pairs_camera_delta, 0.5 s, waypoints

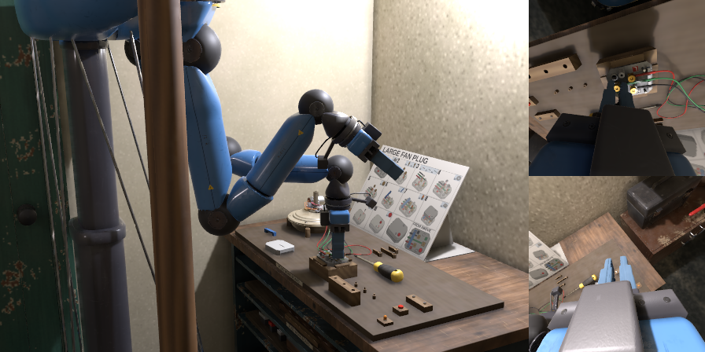R 284 -11 1303, 78 61 14, -1 23 -97, 14. L 192 201 1566, 2 97 23, 1 -23 97, 11. Base. Camera 638, -2 -97 -23

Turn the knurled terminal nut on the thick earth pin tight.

R: position x=+0 y=+0 z=+0 | L: position x=-1 y=+0 z=+0 rotation rx=-0.6 ry=-30.5 rz=-7.0 grip=+15 | base forward=+0 left=+0 turn_left=+0.0
